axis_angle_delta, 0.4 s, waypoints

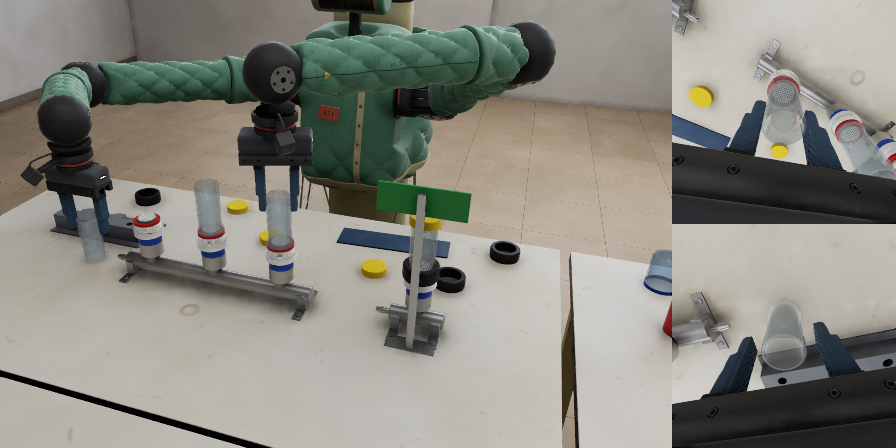R 891 -275 75, 0 0 -100, 0 -100 0, 62. L 902 134 195, 0 0 -100, 34 -94 0, 39. Base. Camera 1671 494 612, -83 -28 -48, -33 95 1

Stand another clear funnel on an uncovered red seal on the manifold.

right position: 0.0 0.0 0.0; rotation: -0.99 0.11 0.00 0.4; gripper: 2.8
left position: 0.0 0.1 -0.3; rotation: 0.90 0.44 0.05 0.2; gripper: 6.2
base: 0.0 0.0 0.0
